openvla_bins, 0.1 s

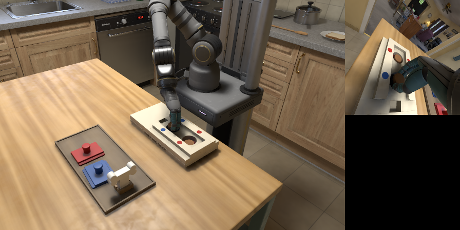R 5 29 875, -2 84 55, 22 54 -82, 28, tips 12 18 105, 18 58 105, 3 59 106. Base. Camera 565, 2 -83 -56

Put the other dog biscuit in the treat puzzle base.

128 128 128 128 128 128 97 128 126 128 128 129 128 128 129 128 128 128 128
